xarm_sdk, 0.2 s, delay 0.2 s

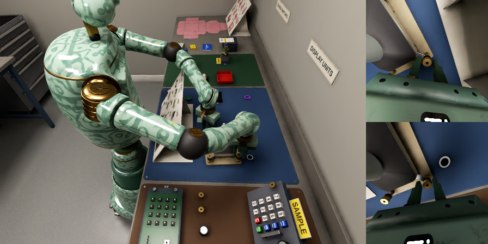R 534 -293 59, 0 0 -100, 92 -39 0, 28. L 439 -103 60, 0 0 -100, -60 80 0, 28. Base. Camera 215 -793 848, 11 69 -71, 98 -20 -5
right.set_servo_cartesian([533.6, -293.3, 59.4, -179.9, 0.0, 67.2])
right.set_gripper_position(217)
left.set_servo_cartesian([439.4, -102.6, 60.2, 179.9, 0.1, -142.9])
left.set_gripper_position(218)
base.move(0.0, 0.0, 0.0)

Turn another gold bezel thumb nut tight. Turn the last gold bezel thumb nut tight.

right.set_servo_cartesian([534.4, -293.2, 59.3, -179.8, -0.1, 116.2])
left.set_servo_cartesian([439.1, -102.2, 60.0, 180.0, 0.0, -89.1])
